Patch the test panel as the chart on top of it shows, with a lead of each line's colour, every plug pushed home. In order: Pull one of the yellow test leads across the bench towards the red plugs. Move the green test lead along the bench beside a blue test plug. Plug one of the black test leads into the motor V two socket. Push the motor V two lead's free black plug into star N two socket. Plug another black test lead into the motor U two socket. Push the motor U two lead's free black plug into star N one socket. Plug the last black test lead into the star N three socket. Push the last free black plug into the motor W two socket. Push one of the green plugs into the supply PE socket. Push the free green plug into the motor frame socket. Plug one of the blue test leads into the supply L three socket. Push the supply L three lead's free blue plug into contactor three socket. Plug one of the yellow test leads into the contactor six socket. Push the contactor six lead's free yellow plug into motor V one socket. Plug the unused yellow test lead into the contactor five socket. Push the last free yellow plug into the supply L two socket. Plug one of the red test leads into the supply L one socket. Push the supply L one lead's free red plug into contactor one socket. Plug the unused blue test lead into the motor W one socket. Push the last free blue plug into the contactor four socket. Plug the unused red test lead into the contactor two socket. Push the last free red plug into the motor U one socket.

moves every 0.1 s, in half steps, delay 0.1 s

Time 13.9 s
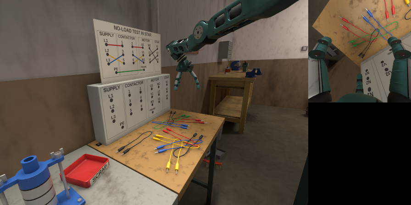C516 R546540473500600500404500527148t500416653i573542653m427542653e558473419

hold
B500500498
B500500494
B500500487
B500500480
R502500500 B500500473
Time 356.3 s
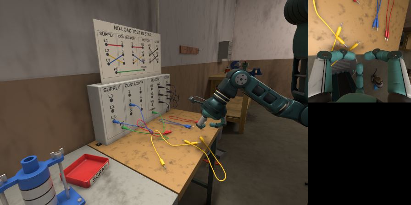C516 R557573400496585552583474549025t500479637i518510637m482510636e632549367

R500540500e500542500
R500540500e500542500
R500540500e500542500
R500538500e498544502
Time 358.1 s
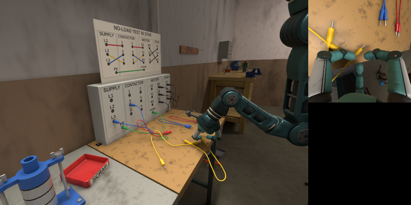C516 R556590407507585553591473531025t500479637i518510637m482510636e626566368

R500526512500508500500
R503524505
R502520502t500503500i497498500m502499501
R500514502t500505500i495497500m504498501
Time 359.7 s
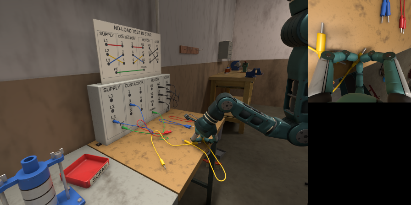C516 R557596408509585552592473528010t500486636i509505634m486508635e627566367

R498480502
R499472504t500504498m504497498
R503472521m504497498
R507476539t500504497m504496497
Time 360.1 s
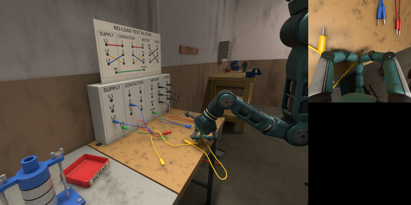C516 R557591410508585553592473528009t500486636i509505635m487508636e625566367

R509482556i499499501m504496497
R509486564i500499501m504496497
R510488562m504496497
R507484551i500499500m504496497
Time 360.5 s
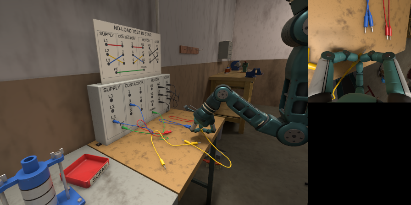C516 R559588422508585552592474528009t500486636i509505636m487508636e620567368

R498468532502496500500m504496497
R484450516502490498500m504496497
R454438514504476499500m504496497
R427438520504462499500m504495497
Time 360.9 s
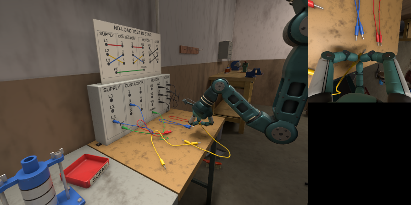C516 R555579427504584554590473535009t500486636i509505635m487508636e612566374

R408452526506454501500t500505496i500499500m504495496
R401464529506452501500i499499500m505495496
R397476530506450501500i500499500m504495496
R395480532506450501500i499499500m505494496
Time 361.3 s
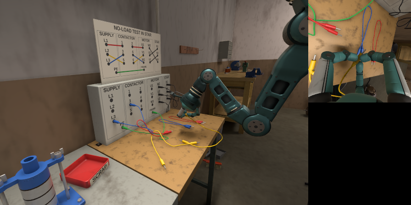C516 R537571432488582556576471558009t500486636i509505636m487508636e600564382

R395488532506450503500t500506496i499498499m505494495
R394492534505452505500i499498499m506494495
R394496536503452505500i499498499m506494495
R394498538503452505500m506493495
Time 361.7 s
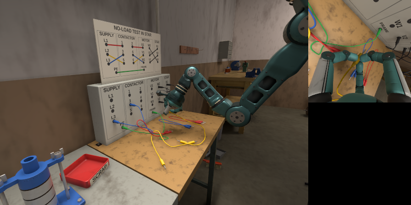C516 R512568440466579551549469582009t500486636i508505635m487508636e584556394

R395502542503452505500t500506495i499499500m506493495
R399506543503456505500i500499500m506493495
R420508537503468505500i500499500m506493494
R444510529501482504500i500499500m506493495
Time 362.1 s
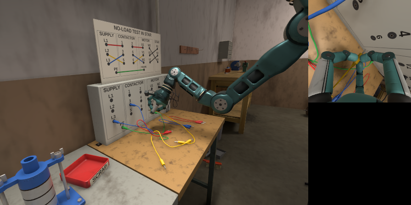C516 R491569448450577540523468592009t500486636i508505635m487508636e573545404

R472508516502492502500i500499501m505493495
Ri500499501m505493495
Rt500504497i501500501m504495497
Rm504495497
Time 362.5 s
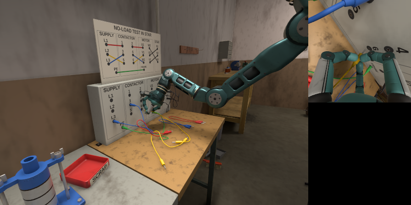C516 R487570450448576538520467592009t500486636i508505636m487507636e571542406

Rt500505496i501500500m504495496
Ri501499500m504495496
Ri500499500m504495496
Ri500499500m504495496
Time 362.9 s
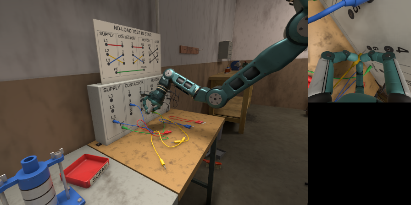C516 R488570450448576538520467592009t500486636i509505636m487508636e571542406

Ri500499500m504495496
Ri500499500m504495496
Ri500499500m504495496
R498498502497504504500i500499500m504495496
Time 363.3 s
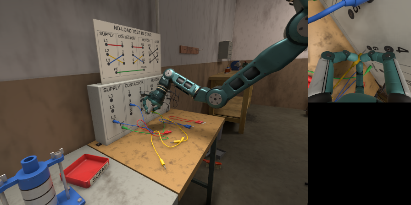C516 R488570450448576538520467592009t500486636i509505636m487508636e571542406

R495496505494512513500i501499500m504495497
R495496507494514515500i501499500m504495497
R495498505i501499500m504495497
R495498503i500499501m504495497
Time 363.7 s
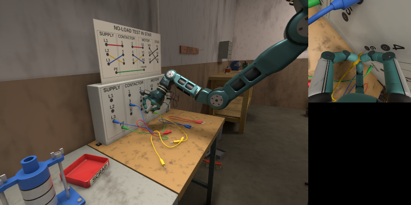C516 R487570451445574540529472592009t500486636i509505636m487508636e572544406

R494498503m504495497
R494500503i500499500m504495497
R495500503i500499500m504495497
Ri500499500m504495497
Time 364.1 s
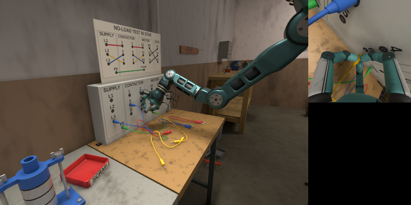C516 R485569451445573540529472592009t500487636i509505636m487508636e572543406

R500500502i500499500m504495496
Ri500499500m504495496
Ri500499500m504495496
Ri500499500m504495496
Ri500499500m504495496
Ri500499500m504495496
R498500502t500507496i497497498m507493494
Rt500510493i492494493m511490490
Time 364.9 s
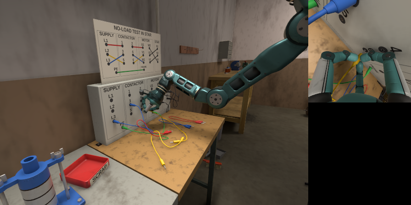C516 R485569452445573540529472592009t500487636i509505636m487508636e571542406

R498500502503500505500t500511492i491493492m512489489
R498500500510500516500i492494494m512489489
R500500500517500525500i497496499m512489488
R502498500520500529500i500498502m512489488
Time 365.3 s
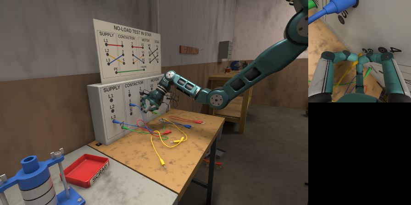C516 R485569452442570542530471591005t500486636i504502631m487507636e573544405

R502498500520500529500t500512490i501499503m512488488
R500500500521500527500i501499503m512488488
R500500500514500518500i500498502m512488488
R498500500502500502500t499513489i499498500m512488488
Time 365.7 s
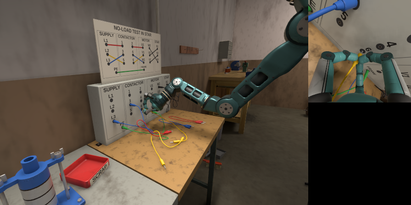C516 R485569452430551550536465586006t500486637i505503633m487507636e581552399

R498498502495500493500i497497498m513487487
R498500502495500493500t499515487i495495496m515486485
Rt499516486i493494495m516485483
Rt499517485i493494494m517485482
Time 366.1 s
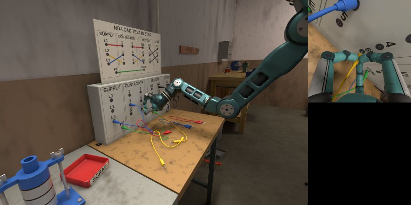C516 R485569452430551550536465586006t500486637i506503635m487507636e581552399

Ri493494495m517485482
Rt499514488i498497499m513486486
Rt499512489i501498501m512487487
Rt499514488i501498502m512487487
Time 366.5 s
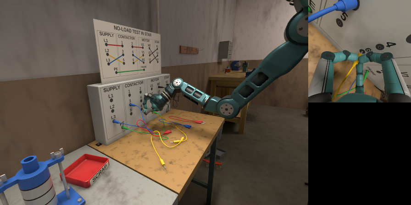C516 R485569452430551550536465587006t500486637i505503634m487507636e581552399

Rt499514488i501498501m512487487
Rt499516486i497496499m515485484
Rt499516485i496496497m516485483
R500502502t499516485i496496498m516485483
Rt499517485i497496498m516485483
